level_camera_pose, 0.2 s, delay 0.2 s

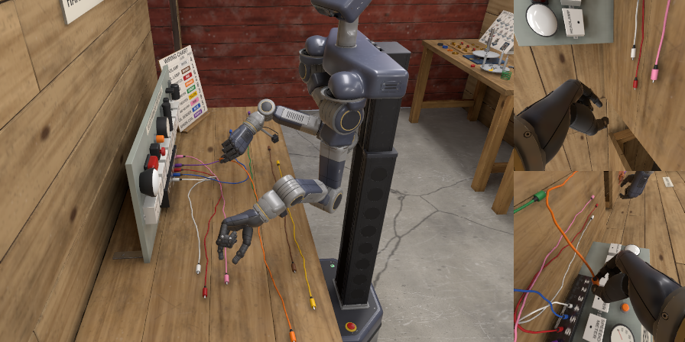R -121 741 1302, -76 64 5, -6 0 -100, 2, tips 15 35 124, 16 59 126, 7 45 63, -10 43 56, -22 42 51. L -75 761 811, -28 65 -71, 93 0 -37, 13, tips 15 -27 124, 15 -66 126, 6 -43 74, -10 -40 66, -21 -39 60. Base. Camera 1733, 0 52 85, 100 0 0
R470685575424564505494500400002t500500500i500500500m500500500r500500500l500500500 L481690453472565429593500463013t500500500i500500500m500500500r500500500l500500500 B500500500

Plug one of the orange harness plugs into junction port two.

R470688575424564504495500400000t501509497i501491497m500500501l501500501 Lt500499500
